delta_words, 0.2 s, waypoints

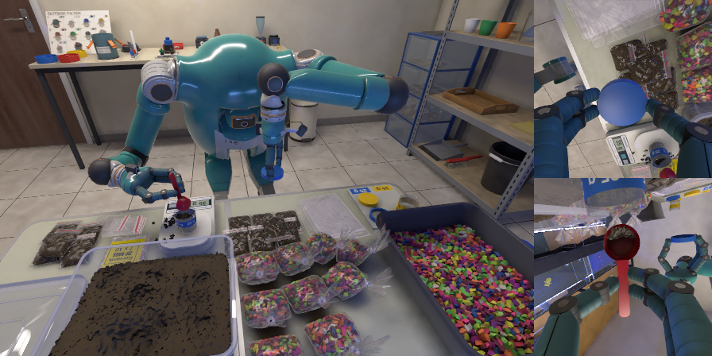R -228 407 550, 93 -1 -37, 37 -9 93, 8, tips 0 -13 144, 12 13 147, -12 13 146. L 13 404 634, 0 100 0, -15 0 -99, 53, tips 0 35 146, 12 -35 147, -12 -35 147. Base. Camera 576, 0 56 83, 100 1 0

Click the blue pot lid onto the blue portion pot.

R left 1 away 2 tipnear 1 tipright 2 close 8t500522488i500482492m500479490 L right 0 close 15t500486497i500511498m500511498 B500500500
